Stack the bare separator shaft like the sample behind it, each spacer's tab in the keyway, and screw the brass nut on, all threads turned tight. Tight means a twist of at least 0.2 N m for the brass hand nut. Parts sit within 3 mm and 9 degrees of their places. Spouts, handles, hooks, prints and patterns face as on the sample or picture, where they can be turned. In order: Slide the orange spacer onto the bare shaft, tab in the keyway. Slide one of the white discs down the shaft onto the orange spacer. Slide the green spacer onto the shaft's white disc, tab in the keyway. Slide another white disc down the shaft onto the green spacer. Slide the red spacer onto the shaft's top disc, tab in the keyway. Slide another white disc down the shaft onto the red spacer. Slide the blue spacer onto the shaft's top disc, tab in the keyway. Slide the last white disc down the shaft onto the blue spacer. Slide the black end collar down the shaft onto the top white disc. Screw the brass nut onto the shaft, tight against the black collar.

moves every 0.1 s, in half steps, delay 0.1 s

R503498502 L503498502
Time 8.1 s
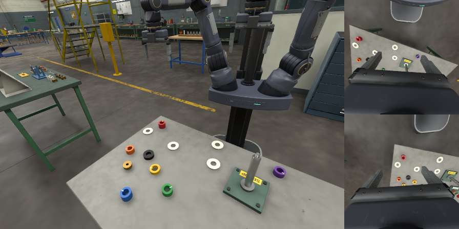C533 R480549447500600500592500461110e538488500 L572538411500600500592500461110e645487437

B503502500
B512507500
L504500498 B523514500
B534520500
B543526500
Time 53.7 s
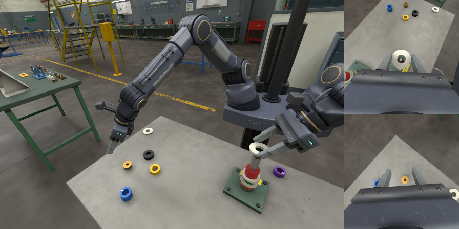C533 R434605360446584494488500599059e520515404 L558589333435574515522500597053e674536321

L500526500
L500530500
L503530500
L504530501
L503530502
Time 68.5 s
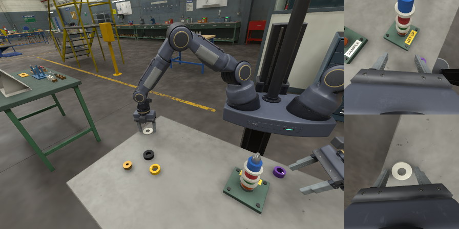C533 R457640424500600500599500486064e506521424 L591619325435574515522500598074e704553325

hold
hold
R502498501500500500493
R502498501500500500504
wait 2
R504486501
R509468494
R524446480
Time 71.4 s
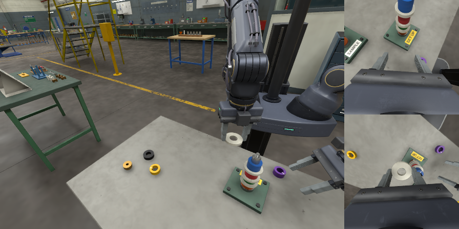C533 R547590344499600500600501494054e558489410 L591619325435574515522500598074e704553325

R562498448
R542504466
R524508480
R510506493
R503500500
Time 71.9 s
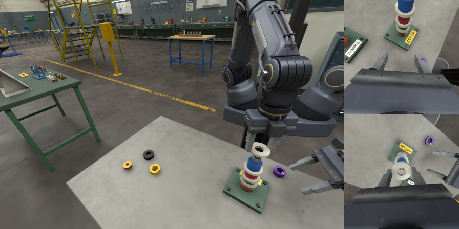C533 R559591333500600500600500495054e565492401 L592619325435574515522500598074e704553325

hold
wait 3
R498500503
R497500505
hold
R498498503
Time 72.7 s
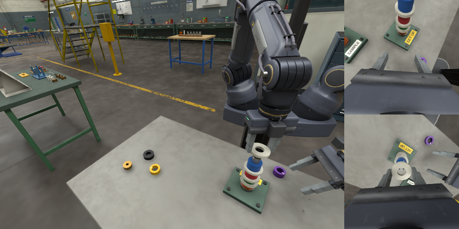C533 R559591333500600500600500495054e565493401 L592619325435574515522500598074e704553325

hold
hold
R500512503e507506490
R500524503e509508484
R500530503
R499526502
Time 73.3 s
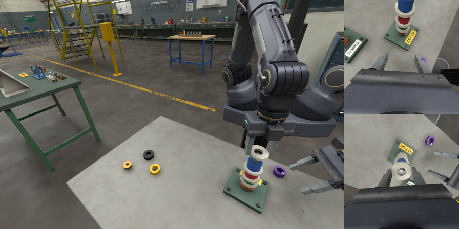C533 R559594333500600500600500495054e566493399 L592619325435574515522500598074e704553325

R500526503
R500524503
R499524504
R499522504501500498521
R499514504
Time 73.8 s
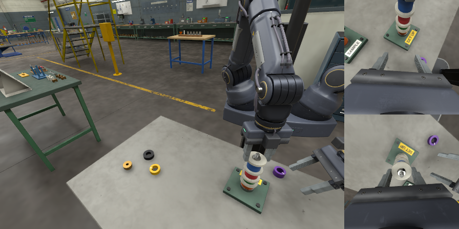C533 R559601333500600499600500495054e566495396 L592619325435574515522500598074e704553325

hold
hold
hold
R499500502
hold
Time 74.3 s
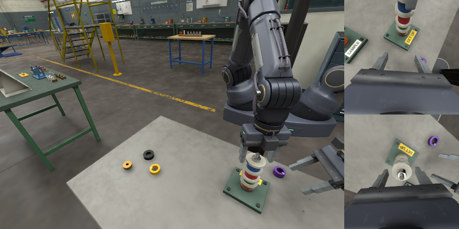C533 R559603333500600500600500495075e565496395 L592619325435574515522500597074e704553325

hold
hold
R497484505
R492472511
R471464531
R444464554
